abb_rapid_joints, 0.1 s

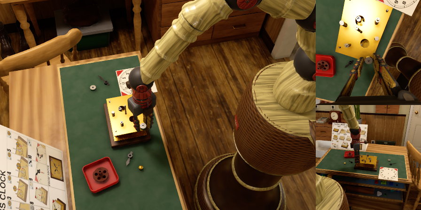R joints -4 22 38 89 0 31 -121, 581 42 106, 0 0 -100, -81 -58 0, 32. Torso joints 385. Base. Camera 556 718 1220, -3 -57 -82, -100 1 3
MoveAbsJ [-4.2,21.9,38.4,88.5,0.1,31.1,-121.5], vmax, fine, tool0;
g_MoveTo 32.0;
Set_torso [385.4];
Set_base [0.0,0.0,0.0];

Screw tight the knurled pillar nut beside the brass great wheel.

MoveAbsJ [-4.1,21.8,38.5,88.6,0.7,30.9,-152.6], vmax, fine, tool0;
g_MoveTo 0.0;
Set_base [0.0,-0.1,0.0];
